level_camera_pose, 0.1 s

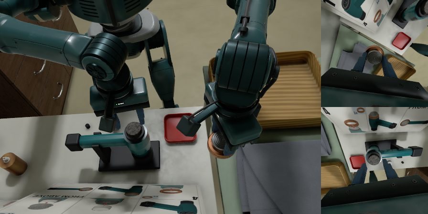R -118 495 297, -1 100 0, -99 0 -16, 46. L 83 455 222, 0 100 0, -29 0 96, 43. Base. Camera 710, -8 83 56, 100 9 0
R470624324499600500401500484046 L521614306500600500471500596043 B500500500

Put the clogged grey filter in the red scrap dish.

R471626325 L521614306500600500471500596033
